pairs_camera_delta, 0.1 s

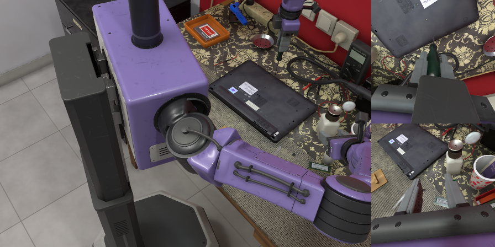R 411 35 1150, -8 -27 96, 99 -9 6, 42. L 325 -263 1373, 0 63 77, -7 -77 63, 23. Base. Camera 1096, -1 -63 -78

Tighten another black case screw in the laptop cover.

R: position x=+0 y=+0 z=+0 | L: position x=+29 y=+22 z=-17 rotation rx=+0.0 ry=-24.8 rz=-30.5 grip=-23 | base forward=+0 left=+0 turn_left=+0.0
